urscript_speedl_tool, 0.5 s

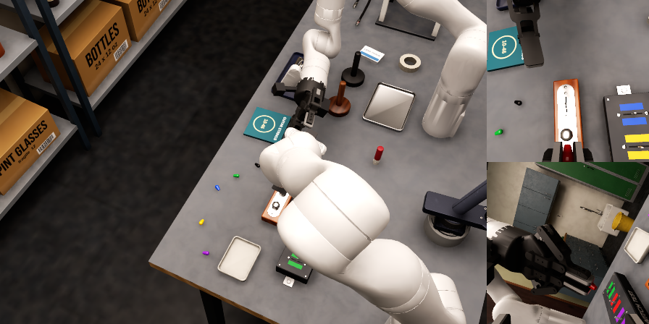R 115 965 750, -25 3 -97, -33 94 11, 85. L 87 980 639, 8 88 47, 86 18 -48, 8. Camera 1143, -2 82 57, 100 2 0

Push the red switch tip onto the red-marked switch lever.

speedl(in_tool([0.000, 0.000, 0.000, 0.00, 0.00, 0.00]), a=5) # right
rq_move(0) # right
speedl(in_tool([-0.065, 0.080, -0.002, -0.16, -0.58, 0.35]), a=5) # left
rq_move(254) # left
